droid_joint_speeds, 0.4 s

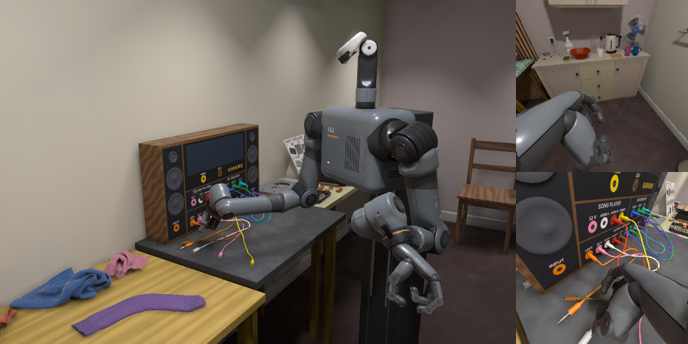R joints -2 14 -2 97 -23 -94 137, 471 -451 65, 46 -13 -88, -57 -80 -18, 11, tips 17 27 108, 26 65 109, 6 44 75, -13 40 67. L joints -21 3 13 136 -31 -100 114, 315 497 212, 50 23 -84, 60 -79 13, 11, tips 18 -27 108, 26 -65 109, 6 -44 75, -13 -40 67. Torso joints 772. Base. Camera 917 1051 702, -41 -88 -25, -91 42 -1

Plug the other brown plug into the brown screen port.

[0.16, 0.18, -0.04, -0.50, 0.09, 0.42, -0.18, 0.89, 0.000, 0.000, 0.000, 0.000, 0.000, 0.000, 0.000, 0.000, 0.000, 0.000, 0.000, 0.000, 0.00, 0.00, 0.00, -0.01, 0.00, 0.00, 0.00, 0.89, 0.000, 0.000, 0.000, 0.000, 0.000, 0.000, 0.000, 0.000, 0.000, 0.000, 0.000, 0.000, 0.001, 0.000, 0.000, 0.000]
